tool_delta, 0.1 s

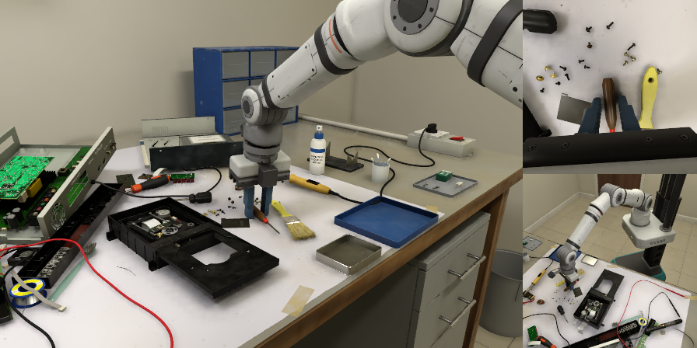R -5 349 768, -6 99 12, 90 0 44, 25. Camera 363, 0 33 94, 100 -1 0

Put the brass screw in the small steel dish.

R500500494
